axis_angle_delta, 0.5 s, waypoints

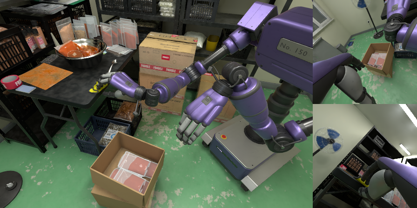R 1078 -592 742, 52 -67 -53, 33 -42 85, 26, tips 26 57 218, 37 109 220, 7 109 220, -22 108 213, -48 112 191. L 737 -79 726, -12 0 -99, -99 0 12, 168, tips 26 19 216, 37 -182 218, 7 -183 219, -22 -184 213, -49 -181 180. Camera 1219 294 1402, -39 -63 -68, -86 50 3

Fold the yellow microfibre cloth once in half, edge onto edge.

right position: 0.0 -0.1 0.4; rotation: 0.91 0.42 -0.02 0.1; gripper: 0.4; thumb: 0.0 0.9 0.0; index: 0.0 -1.3 -0.1; middle: 0.0 -1.2 -0.1; ring: 0.0 -1.2 0.0; little: 0.0 -1.0 0.0
left position: 0.0 0.0 0.0
